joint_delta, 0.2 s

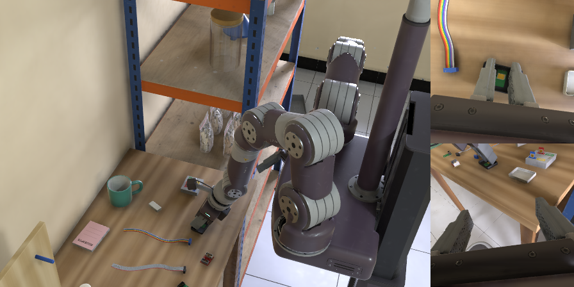R joints 89 77 23 121 -111 -45 139, 208 -196 850, 65 67 -36, 72 -69 1, 94. L joints -39 8 96 63 56 -18 156, 366 13 819, 46 -4 -89, -10 -100 0, 23. Torso joints 764. Camera 19 1030 2032, 22 -73 -65, -95 -31 3

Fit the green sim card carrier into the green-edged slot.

R499514487501502500498500 L498521487504474492529497 T504
